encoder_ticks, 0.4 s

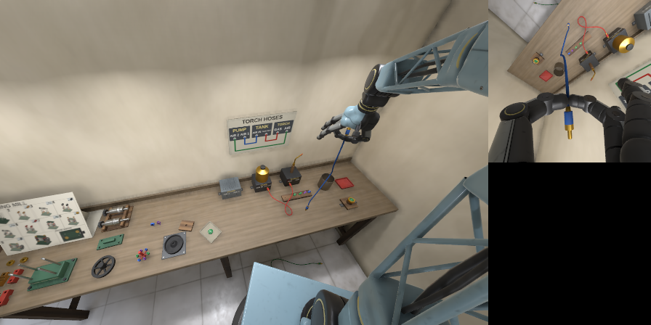R joints 5 8 1 105 0 50 -78, 691 -44 1384, 30 -2 -95, 26 96 6, 0, tips 0 -14 158, 30 95 176, 0 7 162, -30 94 177. Torso joints 659. Base. Head 15 45. Camera 19 225 1813, 68 19 -71, 27 -96 0
2107,2134,2064,3248,2044,2613,1161,0,0,-14,158,30,95,176,0,7,162,-30,94,177,659,0,0,2048,2223,2559

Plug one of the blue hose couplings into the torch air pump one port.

2109,2134,2063,3247,2046,2613,1157,0,0,-2,151,30,94,176,0,-14,147,-30,94,177,660,0,0,2047,2223,2559
